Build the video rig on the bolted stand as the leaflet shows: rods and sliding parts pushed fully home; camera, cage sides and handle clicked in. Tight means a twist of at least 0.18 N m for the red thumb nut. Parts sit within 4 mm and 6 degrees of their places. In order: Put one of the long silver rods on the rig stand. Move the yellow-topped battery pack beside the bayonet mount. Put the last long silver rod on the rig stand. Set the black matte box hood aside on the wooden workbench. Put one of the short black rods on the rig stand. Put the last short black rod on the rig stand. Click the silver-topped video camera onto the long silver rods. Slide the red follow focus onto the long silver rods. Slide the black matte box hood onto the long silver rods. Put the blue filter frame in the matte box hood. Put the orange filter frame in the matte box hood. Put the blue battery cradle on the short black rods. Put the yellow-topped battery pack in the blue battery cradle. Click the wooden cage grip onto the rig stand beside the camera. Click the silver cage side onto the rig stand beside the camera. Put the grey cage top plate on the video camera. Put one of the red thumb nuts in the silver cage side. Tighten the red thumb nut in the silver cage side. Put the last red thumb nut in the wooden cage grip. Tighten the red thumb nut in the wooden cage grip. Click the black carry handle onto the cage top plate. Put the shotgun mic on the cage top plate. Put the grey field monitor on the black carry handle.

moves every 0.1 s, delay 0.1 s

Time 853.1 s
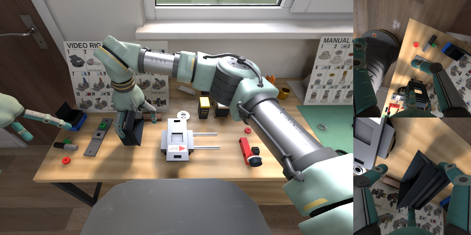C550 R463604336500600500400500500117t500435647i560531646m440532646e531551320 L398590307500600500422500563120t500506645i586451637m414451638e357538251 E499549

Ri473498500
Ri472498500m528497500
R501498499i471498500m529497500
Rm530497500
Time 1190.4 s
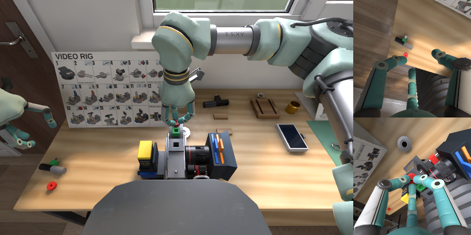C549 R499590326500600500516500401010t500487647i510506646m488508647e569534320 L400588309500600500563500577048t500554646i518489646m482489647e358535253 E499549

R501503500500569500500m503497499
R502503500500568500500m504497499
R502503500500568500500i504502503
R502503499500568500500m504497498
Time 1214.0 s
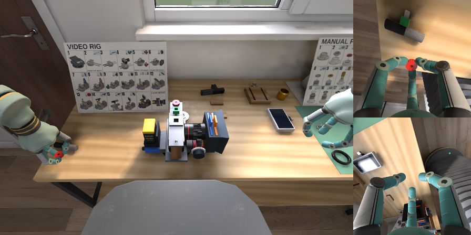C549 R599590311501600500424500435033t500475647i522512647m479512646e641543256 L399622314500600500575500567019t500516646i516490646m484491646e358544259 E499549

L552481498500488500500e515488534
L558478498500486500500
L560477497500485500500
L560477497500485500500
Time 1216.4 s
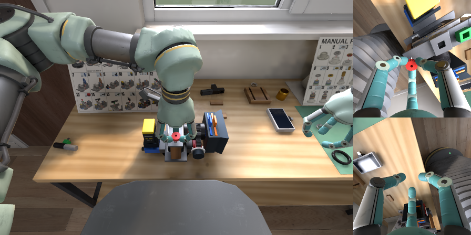C549 R599590311500600500424500435033t500475647i522512647m479512646e640543256 L498591312500600500499500600019t500516646i516491646m484491646e429528317 E499549

L499499499
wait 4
L498499499
hold
hold
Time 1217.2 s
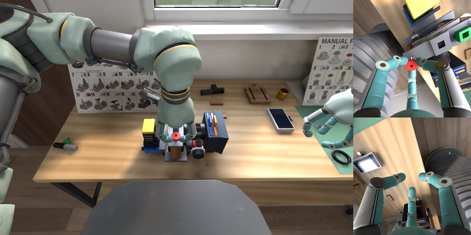C549 R599590311500600500424500435033t500475647i522512647m479512646e640543256 L498591312500600501499499600019t500516646i516491646m484491646e428528317 E499549

hold
L498502498
L498505497500500501500
L498507497
L500506498
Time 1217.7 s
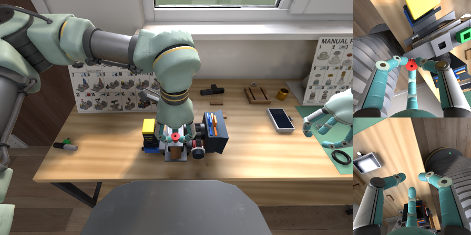C549 R599590311500600500424500435033t500475647i522512647m479512646e640543256 L498592312500600501499499600019t500516646i516491646m484491646e428529318 E499549

L500506499
L499506499
L498504499
hold
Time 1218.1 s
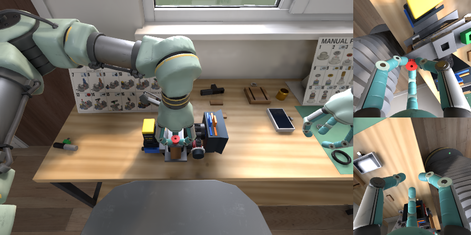C549 R599590311500600500424500435033t500475647i522512647m479512646e640543256 L498595311499600500499500600019t500516646i516491646m484491646e429530318 E499549

hold
L498500499
L498500499499504500500
L498500499499522500500
L498500499500544500500
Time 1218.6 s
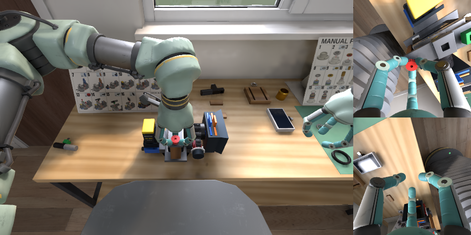C549 R599590311500600500424500435033t500475647i522512647m479512646e640543256 L498595312499600500500500600019t500516646i516491646m484491646e428530318 E499549

L498500499500559500500
L498500498500565500500
L498500498499567500500i485511491m519507491
L498499499500567501500
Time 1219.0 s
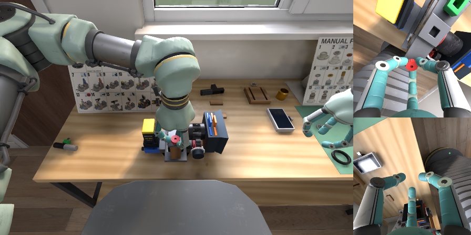C549 R599590311500600500424500435033t500475647i522512647m479512646e640543256 L498595312500600500556500583019t500516646i515490646m483492646e428527317 E499549

L498500499500567501500
L497500499500567501500
L497500499499568500500
L497499499499568500500
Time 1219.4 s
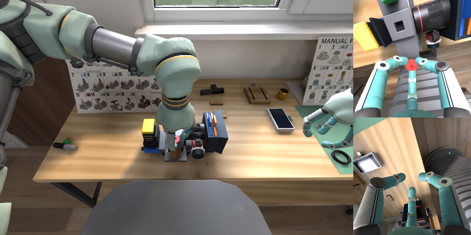C549 R599590311500600500424500435033t500475647i522512647m479512646e640543256 L498595311499600501599501516019t500516646i515491646m483491646e429522316 E499549

L497499500500567500500
L497500500500567500500
L497500500500567500500
L498500500500567501500t500484492i483508491m517507491
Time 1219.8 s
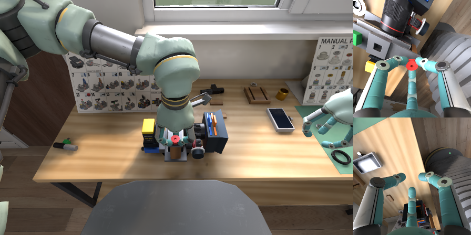C549 R599590311500600500424500435033t500475647i522512647m479512646e640543256 L498595311500600500580500440019t500517646i516492646m484491646e430519315 E499549

L498499500500567501500
L498499501500567500500
L498499501500567500500
L498499501500567500500
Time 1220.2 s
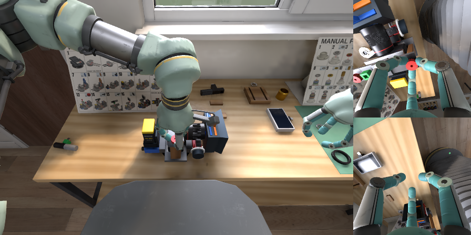C549 R599590311500600500424500435033t500475647i522512647m479512646e640543256 L498595311499600500512500401019t500517646i516491646m484491646e431516314 E499549

L498499501500567500500
L498499501500564500500
L499499501500545500500m516508491
hold
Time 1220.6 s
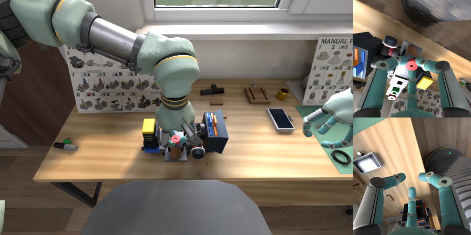C549 R599590311500600500424500435033t500475647i522512647m479512646e640543256 L498595311500600500437500422019t500516646i516491646m485491646e431513314 E499549

hold
L499499500501502500500
hold
hold
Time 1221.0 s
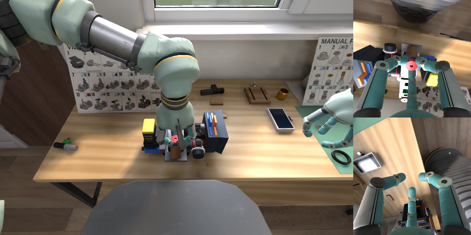C549 R599590311500600500424500435033t500475647i522512647m479512646e640543256 L498595311499600500423500436019t500516646i516491646m485491646e432513313 E499549

L499499501500500500500t500489494i486507493m512507494
Lt500496498i495503498m504502498
Lt500501500i501500500m499500500
Lt500502500i502499500m498499500
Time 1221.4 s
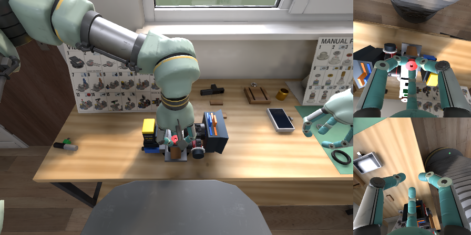C549 R599590311500600500424500435033t500475647i522512647m479512646e640543256 L498595311499600500422499437020t500517646i517491646m484491646e432513313 E499549

Lt500503500i502498500m497498500
hold
L499499499i501499500m499499500
hold
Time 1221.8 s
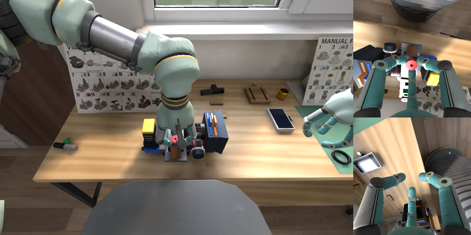C549 R599590311500600500424500435033t500475647i522512647m479512646e640543256 L498595312499600500423499437027t500520646i520489646m482489646e432513313 E499549

hold
L499496498t500502500m499500500
L499492498
L499487497m499499500
L499484497500500499500t500501500
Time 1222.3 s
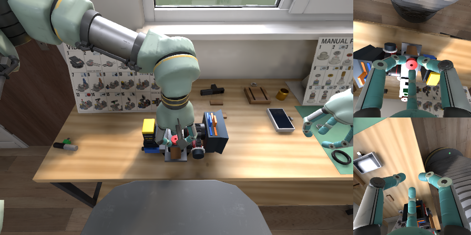C549 R599590311500600500424500435033t500475647i522512647m479512646e640543256 L498594311499600500423500437029t500522646i520489646m481489646e431512313 E499549

L499487498
hold
hold
hold
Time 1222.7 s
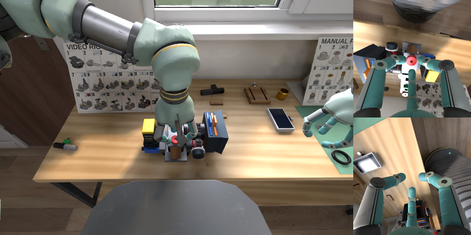C549 R599590311500600500424500435033t500475647i522512647m479512646e640543256 L498590311500600500423500437030t500523646i520489646m480488646e430510312 E499549

Lt500497500i497502500m502502500
Lt500490500i491505500m508505500
Lt500497499i495502498m504503498
Lt500499500i498501500m501501500
Lt500497501i497502501m503502501
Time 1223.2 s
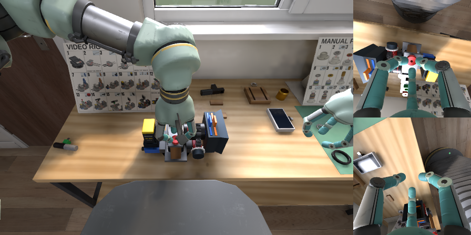C549 R599590311500600500424500435033t500475647i522512647m479512646e640543256 L498590311500600500423500437017t500516646i514492646m485491646e430510312 E499549

Lt500497501i498501501m502501501
Lt500496500i497502500m503502500
Lt500496498i494503497m505503497
L499499499500496500500t500491496i488507493m512507494
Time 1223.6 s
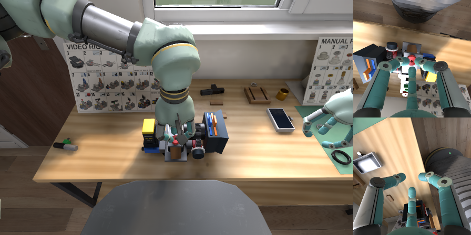C549 R599590311500600500424500435033t500475647i522512647m479512646e640543256 L498590311500600500423500437014t500515647i513493647m487492646e430510312 E499549

L499499499500478500500t500498499i497502499m502501499
L499499499500457500500t500495498i494504497m506503497
L500499498500442500500t500505502i505497503m495497503
L499499499500437500500t500499500i499500500m502501500
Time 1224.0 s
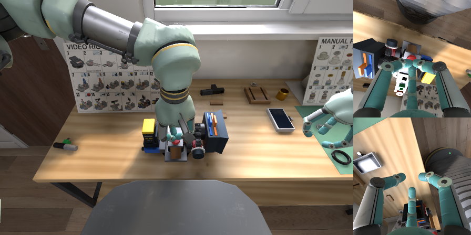C549 R599590311500600500424500435033t500475647i522512647m479512646e640543256 L498590311500600500439500421001t500510644i507496644m492496644e430510312 E499549

L499499499500436500500t500503502i505497503m497498503
L499499499500435500500
L499499499500435500500
L499499499500435500500
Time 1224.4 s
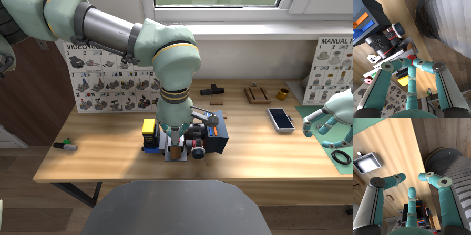C549 R599590311500600500424500435033t500475647i522512647m479512646e640543256 L498590311500600500511500401007t500512646i510494646m490495646e430512313 E499549

L499499499500435500500m499499500
L499499499501435500500
L499499499501435500500
L499499498500435500500
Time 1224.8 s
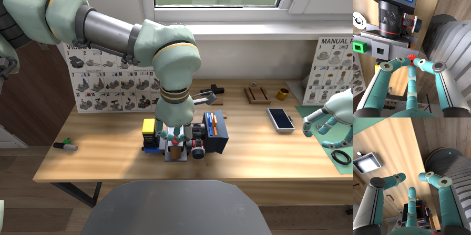C549 R599590311500600500424500435033t500475647i522512647m479512646e640543256 L498590311500600500578500438009t500512646i511494647m489494647e430514313 E499549

L499499498500435500500
L499499499500435500500
L499499499500435500500
L499499499500435500500
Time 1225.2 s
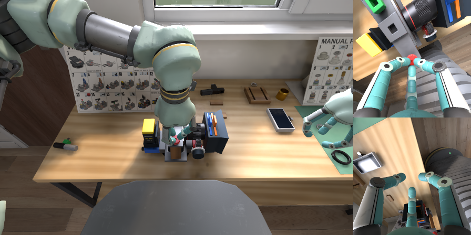C549 R599590311500600500424500435033t500475647i522512647m479512646e640543256 L498590311500600500599500511010t500513646i511494647m489494647e429517314 E499549

L499499499500435500500
L499499499500435500500
L499499499500435500500
L499499499500439500500
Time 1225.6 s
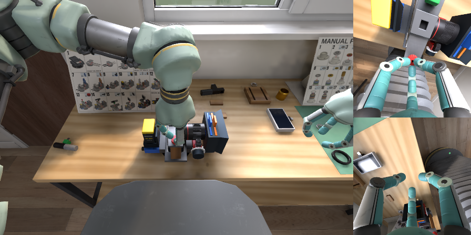C549 R599590311500600500424500435033t500475647i522512647m479512646e640543256 L498590311500600499562500579010t500513646i511494647m489493647e428520315 E499549

L499503498500457500500
L499505499501481500500
L499506499500515500500
L499503499500542500500
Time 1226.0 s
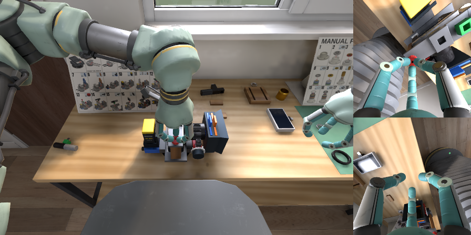C549 R599590311500600500424500435033t500475647i522512647m479512646e640543256 L498591311500600500511500599009t500512646i511494647m489494646e428523316 E499549

L499503499500559500500t500501500
L499503499500566500500
L499503499500567500500
L500503499500567500500t500501501
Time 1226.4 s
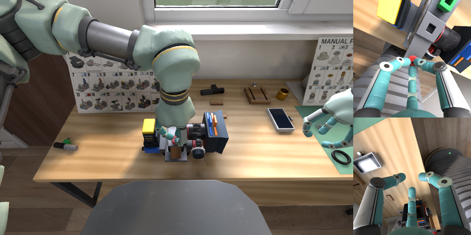C549 R599590311500600500424500435033t500475647i522512647m479512646e641543256 L498591311500600500563500578009t500513646i511494646m488494646e429520316 E499549

L499503498500567500500
L499503498500568500500m500499501
L499503498500568500500
L499503498500568500500m500499501
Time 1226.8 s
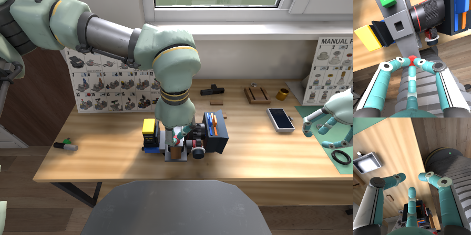C549 R599590311500600500424500435033t500475647i522512647m479512646e640543256 L498591311500600500600500509009t500512646i511493646m489494646e429517315 E499549

L499503498499567500500
L499503498499567500500
L499503498499567500500t500502501
L499503498500568500500t500501500
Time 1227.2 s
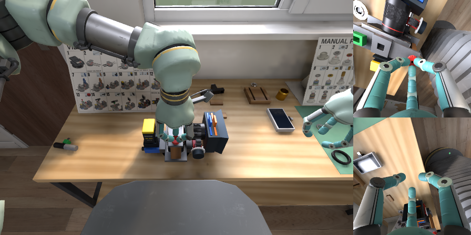C549 R599590311500600500424500435033t500475647i522512647m479512646e640543256 L498591311500600500576500435010t500513647i511493647m489494646e430514314 E499549

L499503497500568500500t500499500m499498501
L499503497500567500500
L499503498499567501500
L498503498499567501500i501502501
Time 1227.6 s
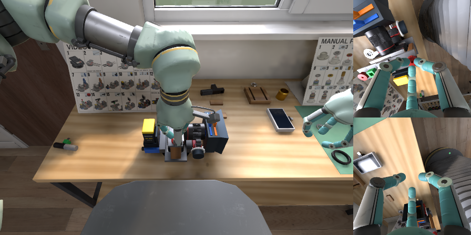C549 R599590311500600500424500435033t500475647i522512647m479512646e640543256 L498591311500600501506501400010t500513647i511492647m489494647e430512313 E499549

L498503498499568501500
L498503498500564500500i501503501m499498501
L498503498500545500500
L498503498500524500500i502503500
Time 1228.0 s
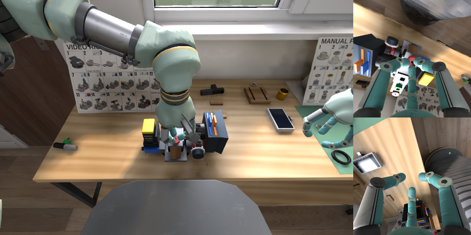C549 R599590311500600500424500435033t500475647i522512647m479512646e640543256 L498591311500600500433500426010t500513647i511492647m489494647e431511312 E499549

hold
Li502503500
hold
L498502498
